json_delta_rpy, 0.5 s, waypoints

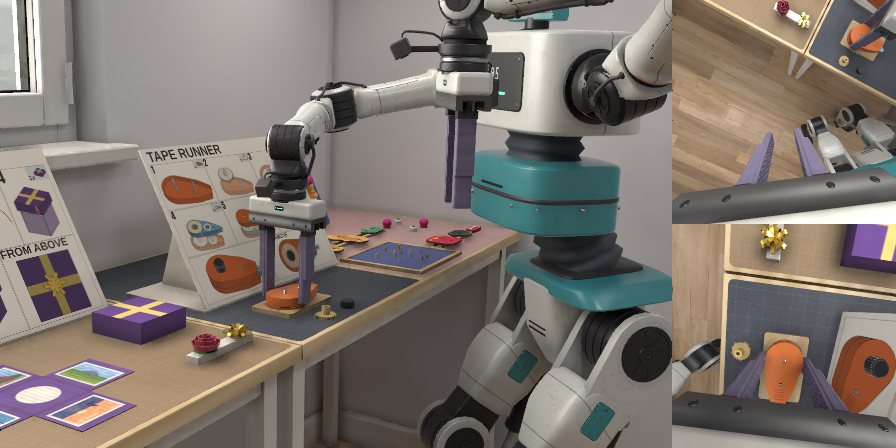R 502 -29 28, 0 0 -100, 68 -73 0, 65. L 340 299 247, 0 0 -100, -20 -98 0, 38. Base. Camera 800 1308 423, -27 -94 -19, -96 27 2

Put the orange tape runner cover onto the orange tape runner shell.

{"right": {"position": {"x": 0.3, "y": 0.4, "z": -1.7}, "rotation": {"roll": 0.0, "pitch": 0.0, "yaw": -0.1}, "grip": 0.64}, "left": {"position": {"x": -0.1, "y": 0.0, "z": 0.0}}}
